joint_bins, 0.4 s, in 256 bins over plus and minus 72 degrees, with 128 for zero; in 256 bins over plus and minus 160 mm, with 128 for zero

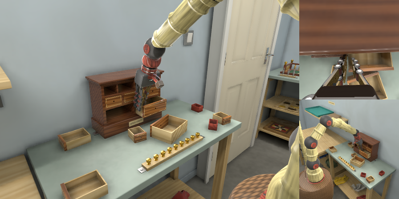R joints -17 5 32 90 0 32 0, 645 188 124, 34 10 -94, 30 -95 1, 15. Torso joints 93. Base. Camera -142 471 462, 86 -36 -35, -39 -92 0

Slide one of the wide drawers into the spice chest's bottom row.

128 127 128 128 128 129 128 33 128 128 128 128
